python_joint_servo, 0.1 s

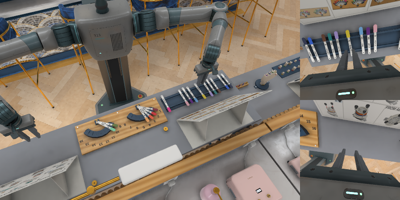R joints 114 71 -113 106 97 -87 25, 532 -480 114, 0 0 -100, 14 -99 0, 38. L joints 118 88 -119 124 91 -89 43, 410 493 70, 0 -1 -100, 13 -99 1, 17. Torso joints 764. Base. Camera 1054 -22 1067, -51 15 -85, 27 96 1
right.servo_j([1.990, 1.242, -1.980, 1.845, 1.691, -1.522, 0.432])
right.gripper.move(0.038)
left.servo_j([2.061, 1.539, -2.070, 2.169, 1.588, -1.545, 0.753])
left.gripper.move(0.017)
torso.move(0.764)
base.move(0.000, 0.000, 0.000)

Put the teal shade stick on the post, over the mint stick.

right.servo_j([1.989, 1.241, -1.980, 1.844, 1.691, -1.522, 0.432])
left.servo_j([2.034, 1.628, -2.055, 2.077, 1.539, -1.561, 0.574])
